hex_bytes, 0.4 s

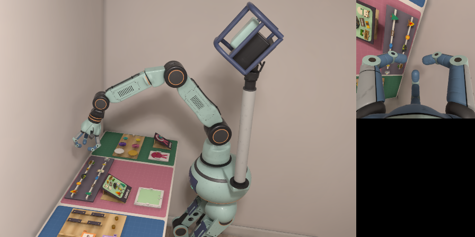R -365 768 1191, -32 95 -8, -92 -29 27, 34, tips 0 -28 135, 21 12 132, -21 12 132. Base. Camera 1004, 5 43 90, 99 -11 0

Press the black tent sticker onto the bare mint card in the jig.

59886D9BF91C6C66AABE680080E7E388384584877D845848800800800
